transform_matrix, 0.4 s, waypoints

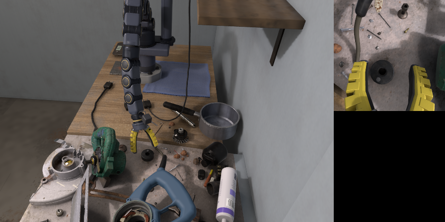R 543 73 51, 53 26 -80, 44 -90 0, 55. Camera 1140 189 710, -77 -5 -64, -8 100 2
matrix: 0.720 0.443 0.535 0.543 0.356 -0.897 0.264 0.073 0.596 0.000 -0.803 0.051; gripper: 0.055

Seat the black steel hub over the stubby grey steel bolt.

matrix: 0.732 0.408 0.545 0.537 0.328 -0.913 0.244 0.079 0.597 0.000 -0.802 0.007; gripper: 0.053
